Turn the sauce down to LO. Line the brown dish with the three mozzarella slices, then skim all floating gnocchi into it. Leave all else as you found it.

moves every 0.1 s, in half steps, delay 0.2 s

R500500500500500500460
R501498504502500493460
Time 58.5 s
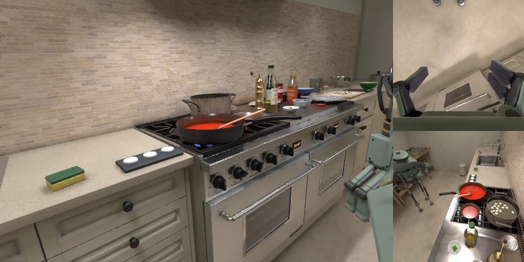C516 R588571338500600500400500494120e544553272

R500496513506498485460
R499490526511496472460
R500484540516494458460
R500478550520494446460
R498476558518494440460e477570512
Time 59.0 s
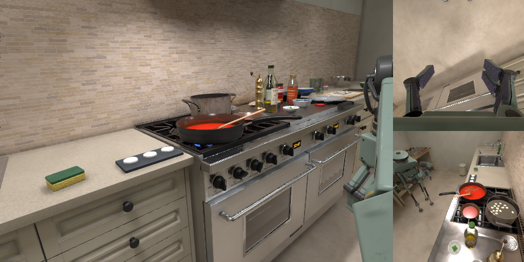C516 R588570342514599506401514493096e542556272

R497474560515498436460e482570523
R494472559511500434466
R493472558508502434500
R493472555506504434500
R492472553504506432500
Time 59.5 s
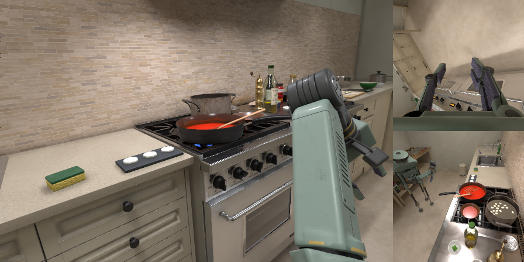C516 R587563356564575518425565495051e537574277

R491472552504506432500
R489474553503508430500e516576555
R489474553500512430500e523570555
R487476550499514431500
R486476548499516431500
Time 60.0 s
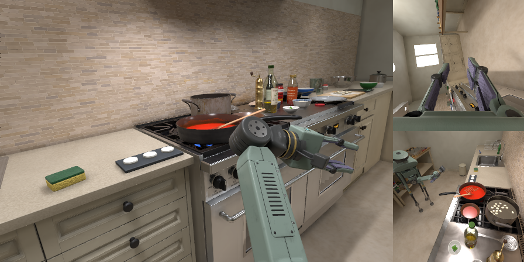C516 R584555372597518513482598501040e540598293

R485480546499518431500
R485480546499520431500
R483482545499522431500
R482482543499522431500
R481486541499524431500e565550554
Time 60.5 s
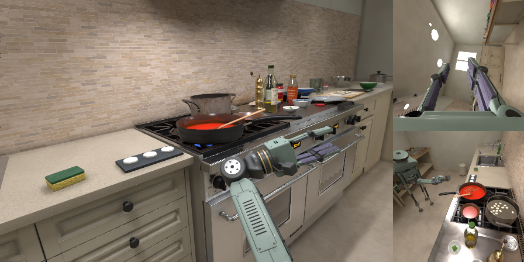C516 R580550383593464499536593498040e550612306

R480490540499526431500e568544552
R479490538500528433500e574536552
R479494538500528433500e578534552
R476496535501530434500e579528546
R476498535503532433500e582522544
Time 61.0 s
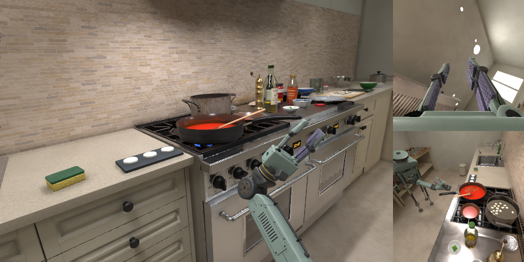C516 R575547393554418482581557483040e567623321

R478500534506532434500e584514540
R477502532506534434500
R477506532507536432500
R477510529510534436500
R477512529511536434500
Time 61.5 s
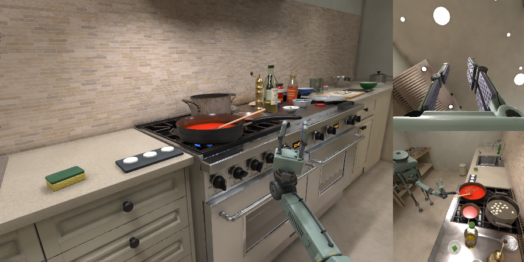C516 R569548403493404473591505458040e588628332

R476514528512538436500
R479516525515538436500
R479518525517538435500e570480520
R480520527518538434500e563474518
R481522524521538435500
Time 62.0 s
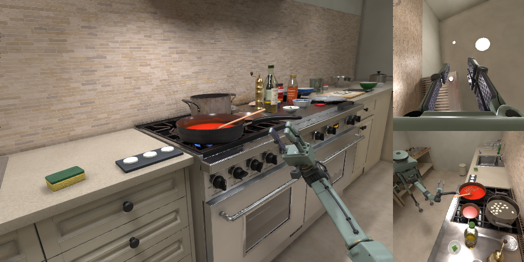C516 R563552411435428476563466431040e608626339

R483524525524536438500
R485528524526536438500
R485530524529536439500
R487532522530536440500
R489534523533534441500
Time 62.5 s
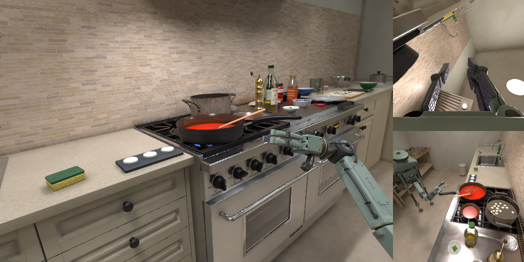C516 R558560418403478495514460409040e624620343

R489538523536534441500e531480502
R492538523538532444500e521486502
R492540523540530446500
R495542521542526449500
R495540521545524449500
